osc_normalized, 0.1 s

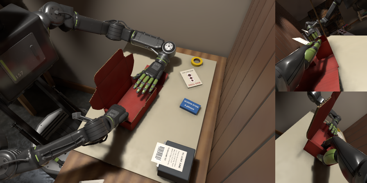R 463 64 51, -5 17 -98, -10 98 17, 4, tips 16 41 124, 23 60 124, 7 58 124, -10 44 58, -21 40 53. L 450 292 12, -10 -55 -83, -7 84 -54, 30, tips 56 -103 75, 27 -144 97, 4 -153 102, -18 -144 97, -39 -124 85. Base. Camera 809 -256 895, -34 47 -81, 84 55 -3

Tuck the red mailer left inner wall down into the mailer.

[-0.001, 0.000, -0.007, 0.000, 0.000, 0.000, 1.00, 0.000, 0.000, 0.000, 0.000, 0.000, 0.000, 0.000, 0.000, 0.000, 0.000, 0.000, 0.000, 0.000, 0.000, 0.000, 0.000, 0.000, 0.000, 0.000, 0.000, 0.000, 0.37, 0.000, 0.000, 0.000, 0.000, 0.000, 0.000, 0.000, 0.000, 0.000, 0.000, 0.000, 0.000, 0.004, 0.011, 0.012, 0.000, 0.000, 0.000]
